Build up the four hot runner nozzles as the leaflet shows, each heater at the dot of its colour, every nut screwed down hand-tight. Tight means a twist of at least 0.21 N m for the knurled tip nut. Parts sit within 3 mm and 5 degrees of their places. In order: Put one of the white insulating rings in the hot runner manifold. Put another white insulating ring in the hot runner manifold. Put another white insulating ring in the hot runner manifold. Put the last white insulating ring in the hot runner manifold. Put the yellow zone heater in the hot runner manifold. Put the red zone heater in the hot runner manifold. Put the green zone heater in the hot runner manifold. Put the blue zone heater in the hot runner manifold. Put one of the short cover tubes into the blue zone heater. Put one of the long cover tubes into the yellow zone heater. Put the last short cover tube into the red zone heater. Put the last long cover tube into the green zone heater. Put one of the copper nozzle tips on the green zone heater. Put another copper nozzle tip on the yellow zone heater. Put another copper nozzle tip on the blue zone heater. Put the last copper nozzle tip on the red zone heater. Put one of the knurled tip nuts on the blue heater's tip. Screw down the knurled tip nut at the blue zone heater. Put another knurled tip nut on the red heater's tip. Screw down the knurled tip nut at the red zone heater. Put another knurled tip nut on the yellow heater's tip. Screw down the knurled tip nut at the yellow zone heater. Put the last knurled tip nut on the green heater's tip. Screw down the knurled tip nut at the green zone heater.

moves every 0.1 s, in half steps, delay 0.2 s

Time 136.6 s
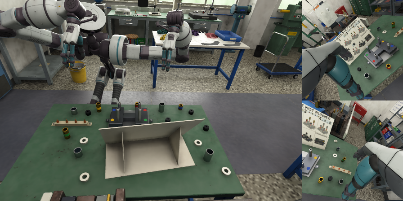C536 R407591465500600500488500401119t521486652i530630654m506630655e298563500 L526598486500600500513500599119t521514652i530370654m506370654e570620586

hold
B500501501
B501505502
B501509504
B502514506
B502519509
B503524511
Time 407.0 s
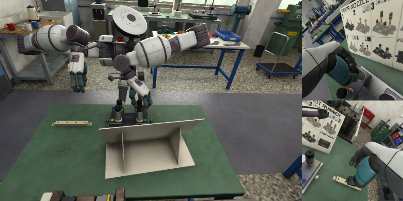C536 R418617438500600499499499400040t521528654i534587655m509588654e316594511 L493642433500600501411500547022t522463653i534420654m508421654e570560490

L502500501500610504500
L500500500500610504500
L500500500500604504500e591558558
L500500500500596504500
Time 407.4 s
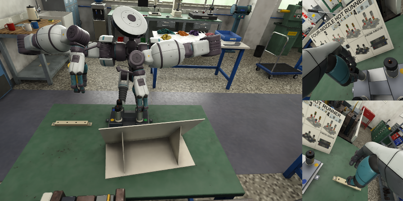C536 R419617438500600499499499400040t521528654i534587655m509588654e317594511 L493642433501600501470500595022t522464653i534421654m508422654e593574497

L500500500501590506500
L501500498502584504500e543550526
L500500500502580504500
L498500499501578503500
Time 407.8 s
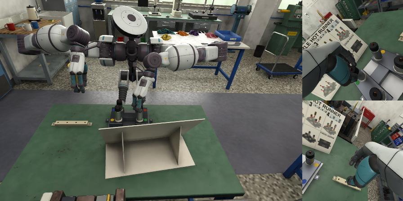C536 R419617438500600499499499400040t521528654i534587655m509588654e317594511 L493641433501600500538500593022t522464653i534421654m508421654e608585507

L500500500501576503500e505542491
L500500500501576503500
L498502499502580501500
L498500499502584501500t500485496m500506498e470546453
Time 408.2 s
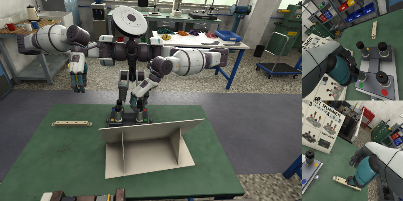C536 R419617438500600499499499400040t521528654i534587655m509588654e317594511 L494641433500600500581500559022t522464653i534421654m508422654e611594508

L498500499503590499500
L498502499503598499500e440534433
L498502499503606499500
L498500499501610498500e413516423
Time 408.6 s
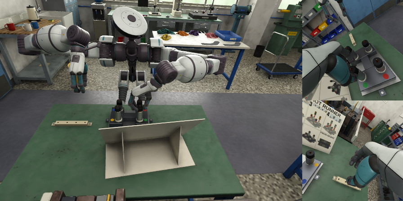C536 R419617438500600499499499400040t521528654i534587655m509588654e317595511 L494641433499600499600501504022t522464653i534421654m508422654e606603500

L498502499502612497500e402498423
L497500501500612496500e401482432
L497500501500612496500
L497500501500612496500e407458452
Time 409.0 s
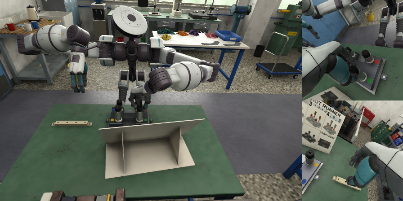C536 R419617438500600499499499400040t521528654i534587655m509588654e317594511 L494641433498600499576501435022t522464653i534421654m508422654e591607486

Re500502500 L497500501501610494500e412412467
L497498501499602494500e421364491
L497498501499594494500e422358504
L500498500497586493500e433376513
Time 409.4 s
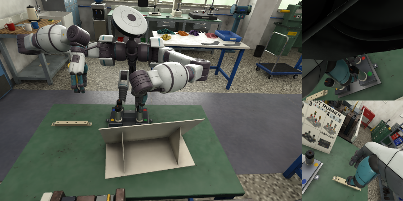C536 R419617438500600499499499400040t521528654i534587655m509588654e317594511 L493642433497600500508501400022t522464653i534421654m508422654e574599476

L500498500497576493500t498486496e447408514
L502498501498548496500e468444511
L502498501499520497500
hold
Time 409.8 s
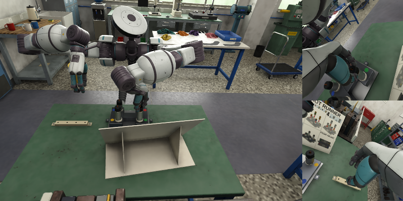C536 R418617438500600499499499400040t521528654i534587655m509588654e317594511 L493642433499600501449500414022t523464653i534420654m508422654e561576478

hold
Lt498489497i499506499m500505499
Lt500496499i500502499m500502499
L500500500498498499500t501500500i500499500m500500499
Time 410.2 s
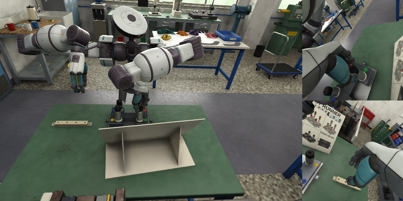C536 R419617438500600499499499400040t521528654i534587655m509588654e317594511 L493642433499600501442500419022t522464653i534421654m508422654e559573479

L500500500498494499500t500501500m500499500
L500498500498472499500i500499500m500499500
L502498501500444500500t500501500i500499500m500499500e515498507
L503500499500418500500t500502500i500497500m500497500
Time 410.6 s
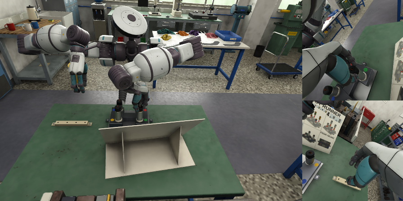C536 R419617438500600499499499400040t521528654i534587655m509588654e317594511 L493642433500600500445500417025t523466653i534419654m509420654e559573479

L503500499500400500500t500506500i500494500m500493500e544506516
L503502499502390501500t500506500i500494500e576538518
L503500499501388503500t499504500i500497500e603570523
L504502500501388503500e617586532
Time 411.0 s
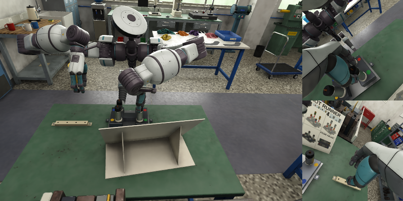C536 R418617438500600499499499400040t521528654i534587655m509588654e317594511 L493642433501600500501500400034t522470653i534415654m509415654e564573480

L504502500501388503500e615580542
L503498502501388503500e610552558
L502498504500388504500
L501498503498390503500e587484580
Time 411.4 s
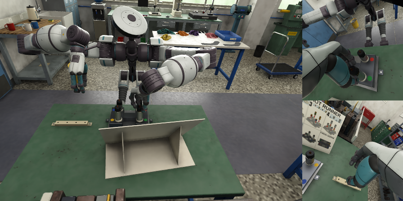C536 R419617438500600499499499400040t521528654i534587655m509588654e317594511 L493642433501600500571499430039t522472653i534413654m509413654e584587486

L501500503498390503500i500499500
L502498501498398503500e555448578
L502498501498408503500
L501498503496418502500e521430562
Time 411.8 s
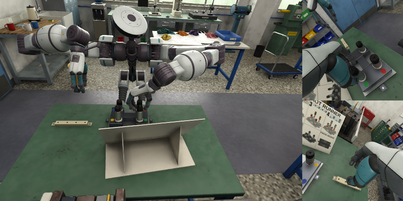C536 R419617438500600499499499400040t521528654i534587655m509588654e317594511 L493642433501600501600499500039t522472653i534412654m509413654e601586500

L501500503497428501500
L499498502497436501500e487418541
L499500502497438501500e479424534
L499500502497438498500e484446523
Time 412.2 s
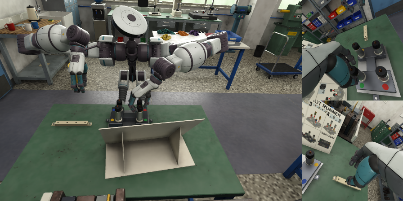C536 R419617438500600499499499400040t521528654i534587655m509588654e317594511 L493641433499600502585500553039t522472653i534412654m509413654e606572512

L501500503498440499500e490478508
L500498500498440499500e491494495
L500500500498436499500e493510481
L498500499497426498500e488528462
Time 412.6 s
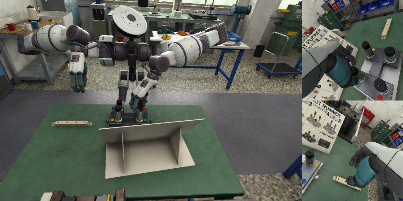C536 R418617438500600499499499400040t521528654i534587655m509588654e317594511 L493641434499600502555500583039t522472653i534412654m509413654e603562516

L498502499497416498500e478540444
L498502499499406497500e461554422
L498500499499396497500e447570404
L498500499500390496500e422546402
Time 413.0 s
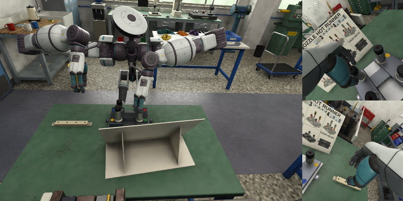C536 R419617438500600499499499400040t521528654i534587655m509588654e317594511 L493642434498600501505500600039t522472653i534412654m509413654e601567510

L497502498500388496500
L496498500500388496500e386462437
L496500502501390494500e389460448
L498498499501390494500e395466457
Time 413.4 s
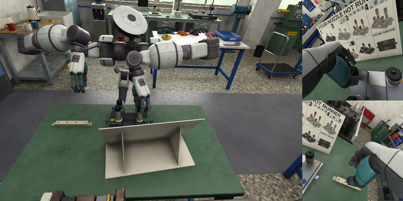C536 R419617438500600499499499400040t521528654i534587655m509588654e317594511 L493642433497600500434498575039t522472653i534412654m509413654e587576492

L498500499503390495500e397452472
L499498497502400497500e406438489
L501496498500414496500e425448496
L500496500500444496500e452470498
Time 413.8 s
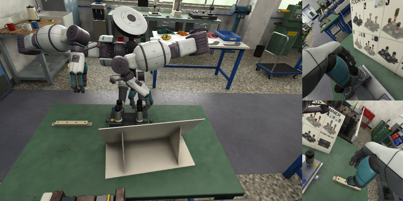C536 R419617438500600499499499400040t521528654i534587655m509588654e317594511 L493642433498600500400498508039t522472653i534412654m509413654e568568485

L501498498501476498500
hold
hold
hold
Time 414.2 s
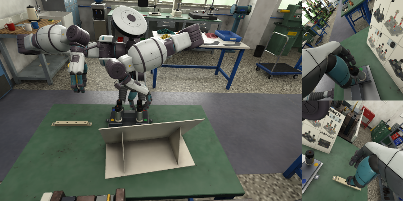C536 R418617438500600499499499400040t521528654i534587655m509588654e317594511 L493641433499600499403499475039t522472653i534412654m509413654e557561484

L499500502t500496500i500503500m501504500
Lt500493500i500507500m500507500
L500500500500502500500t500490500i500510500m500510500
Lt500490500i500511500m500505500
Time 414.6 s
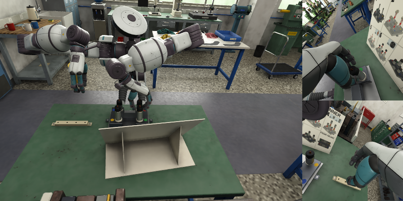C536 R419617438500600499499499400040t521528654i534587655m509588654e317594511 L493641433499600500403499476036t522470653i534413654m509415654e557561484

L500500500500506500500t500501500i499501500m500499500
L500502500500528500500t501494498i499502499m500503498
L500502500500554500500t501486496i498505498m500508497
L500502500500580500500t501483495i499508498m500509497e540490522
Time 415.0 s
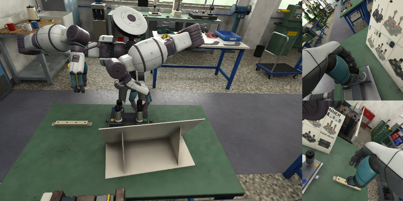C536 R419617438500600499499499400040t521528654i534587655m509588654e317594511 L493641433499600500402499479026t522466653i534419655m509419655e558560485

L502500501500596500500t501482495i499509498m500509497
L502500501500606500500t502480494i499510497m499510496
L502502501499608502500t502479494m499511496e607544533
L500502500499610502500t502478493i498512496m499512495e621582528
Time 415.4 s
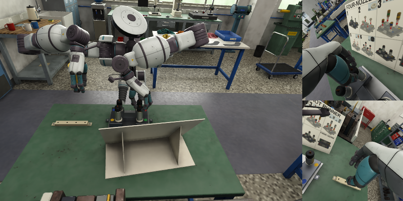C536 R418617438500600499499499400040t521528654i534587655m509588654e317594511 L493642433500600501407500537023t522464653i534420655m509421654e565559488

L502502501498610503500m500512496
L503502499500608504500
L502502501501606503500e606558561
L500502500501602503500
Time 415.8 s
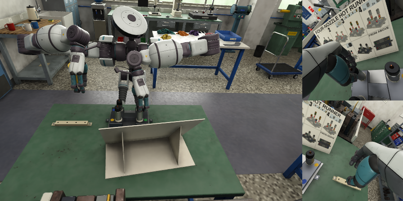C536 R419617438500600499499499400040t521528654i534587655m509588654e316594511 L493642433501600500459500591022t522464653i534421654m508421654e587571495

L500502500500596504500e575554551
L501502498501588506500
L500502500501582506500
L500502500502580504500
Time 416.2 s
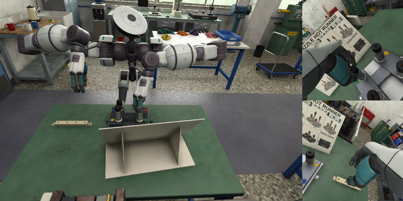C536 R419617438500600499499499400040t521528654i534587655m509588654e316594511 L493642433501600500528500596022t522464653i534421654m509421654e605582505

L498502499502578504500e517544503
L498502499502578504500
L498502499503578502500
L498502499503580502500e486544470
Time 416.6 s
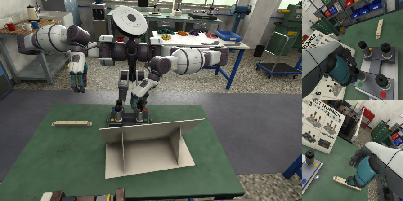C536 R419617438500600499499499400040t521528654i534587655m509588654e316594511 L493641433500600499575500567022t522464653i534421654m509422654e611591508

L498502499503582502500
L498502499502586501500
L498502499503594499500e447540437
L498502499503602499500e431524429
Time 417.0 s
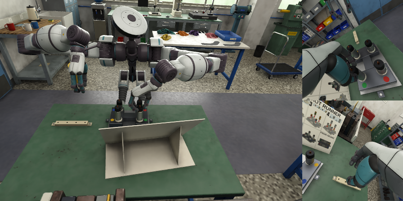C536 R419617438500600499499499400040t521528654i534587655m509588654e317594511 L494641433499600499599501516022t522464653i534421654m509422654e609600503

Re501502498 L496502500504608498500t501477493
L497502501504610498500e408508425
L497502501502610497500e403496429
L497500501502610497500e402492435
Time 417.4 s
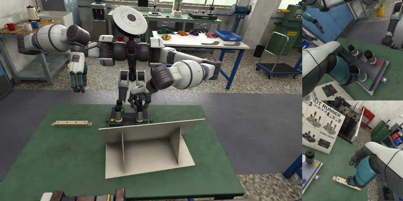C536 R419617438500600499499499400040t521528654i534587655m509588654e317594511 L494641433499600499585500447022t523464653i534421654m509422654e597606490

L497502501502610497500e404472446
L499500502501608494500t496477493m500509496e411434462
Re500498500 L499500502499602494500e422392482
L502500501500594496500t492478493e427368500
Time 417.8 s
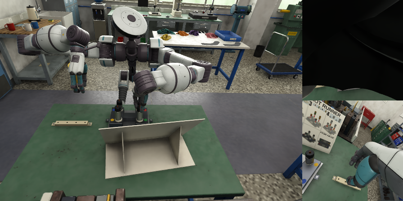C536 R418617438500600499499499400040t521528654i534587655m509588654e317595511 L493642432497600500525500403020t527463653i534420654m508424654e579605478

L503498499500586496500e433372510
L504498500500576496500t489479493e443400512
L504498500499550497500e466440510
Lt487479493m501505498
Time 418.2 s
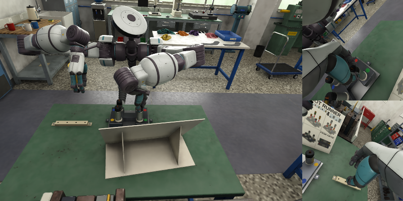C536 R418617438500600499499499400040t521528654i534587655m509588654e317595511 L493642433499600500463500407020t529463653i533419654m508425653e565582477

hold
Lt486478492
Lt493483495i499511497m501504498
Lt495493498i500504499m500502499
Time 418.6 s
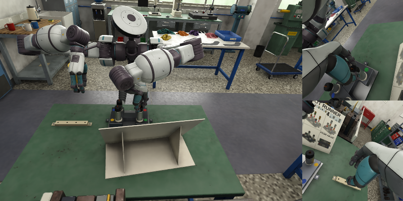C536 R418617438500600499499499400040t521528654i534587655m509588654e317595511 L493642433499600501450500413020t530463653i534419654m508426653e560575478

Lt500501500i500499500m500499500
L506500499498502499500
L504498498498500499500t499501500m500499500
L504490498i500499500m500499500e498490503
L503478499500502500500t499502500i500497500m500497500e493478507
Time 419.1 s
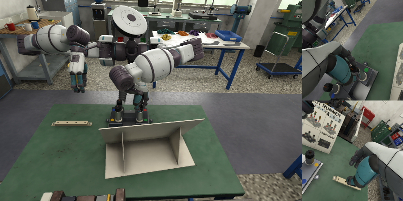C536 R418617438500600499499499400040t521528654i534587655m509588654e317595511 L493642433500600500450500414023t531465653i534418654m507424653e560574478

L503460499t497507500i500493500m501491500e489460514
L500448500t494507500i500495500m502489500e484450518
L498452499t494505500m502492501e482452517
L497466501500498500500t495501500e486464515
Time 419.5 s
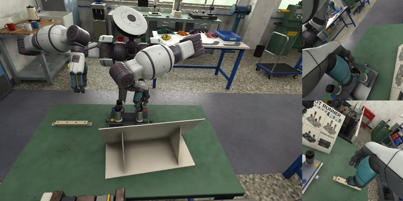C536 R419617438500600499499499400040t521528654i534587655m509588654e317595511 L494636433500600500449500414033t528469653i534413654m507418654e559570480

L498482499500476500500t497500500e496482510
L501494498500450500500e516510501
L503502499500424500500t499500500
L503504499500406500500e563546501
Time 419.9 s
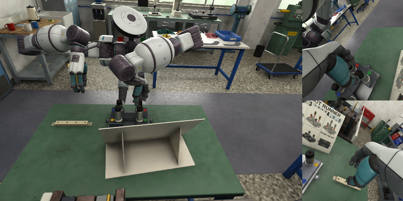C536 R418617438500600499499499400040t521528654i534587655m509588654e317595511 L493630433500600500458500409039t522472653i534412654m509412654e557562483

L502500501500396500500e585568503
L502502501501394503500e604592507
L502502501501394503500e607596517
R500500500 L502502501502394504500e606586530
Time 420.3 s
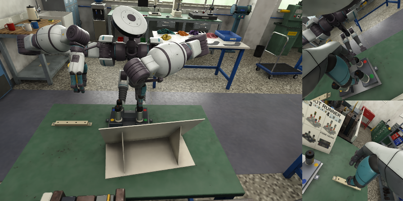C536 R418617438500600499499499400040t521528654i534587655m509588654e317594511 L493630433501600499522499402039t522472653i534412654m509412654e567570483

L502498501500394504500e601558546
L502498501500396504500
L499496502500396504500e589522564
L499498502500394504500
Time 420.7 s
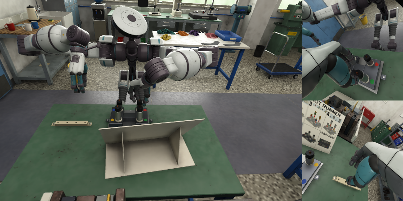C536 R419617438500600499499499400040t521528654i534587655m509588654e317595511 L493631433502600500582499442039t522472653i534412654m509412654e587586488

L502500501498398503500e570480576
L502500501498402503500
L499498502498412503500e539466559
L499498502496424502500e531496538
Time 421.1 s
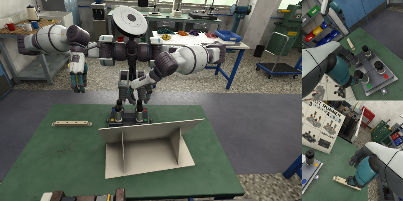C536 R419617438500600499499499400040t521528654i534587655m509588654e316595511 L493631433501600501599499510039t522472653i534412654m509412654e603585501

L508496502496444502500e528518524
L522496506498466503500e530532521
L541488513499474502500e537540528
L562484522500472500500e545538542
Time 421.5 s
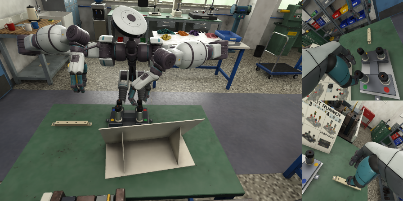C536 R418617438500600499499499400040t521528654i534587655m509588654e316595511 L494630433500600501584500555039t522472653i534412654m509412654e609582509

L573478526498466499500e547532553
L579476528498462499500e546526559
L581476529500460500500e544522562
L581474529500462500500e540524560
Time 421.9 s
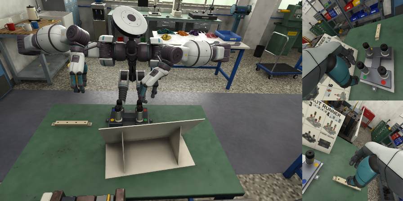C536 R419617438500600499499499400040t521528654i534587655m509588654e317595511 L506627437499600500570501571039t522472653i534412654m509412654e617589517

L581476529501462498500e535520557
L579476528501462498500
L574478524501464498500e526516549
L565480521501468498500e521518539
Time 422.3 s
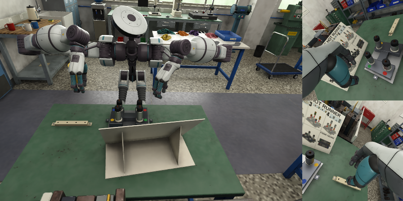C536 R419617438500600499499499400040t521528654i534587655m509588654e316595511 L523622443499600500548501588039t522472653i534412654m509412654e626594530

L551486517501476498500e514516527
L533490511501484498500
L517496506501492498500
hold
